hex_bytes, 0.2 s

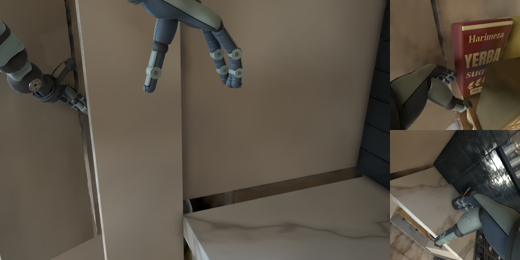R -6 120 446, 0 100 0, 94 0 34, 81, tips 13 -10 103, 18 89 104, 3 90 105, -11 90 102. L -285 321 938, 62 72 30, 41 2 -91, 64, tips 12 -1 104, 18 -77 105, 3 -78 105, -11 -78 102. Camera 392, 0 38 92, 100 0 0

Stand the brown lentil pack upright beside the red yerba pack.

8018008008008008000008008008008008008008008008008008008007468057537F47D57F636A800800800800800800800800800800800800
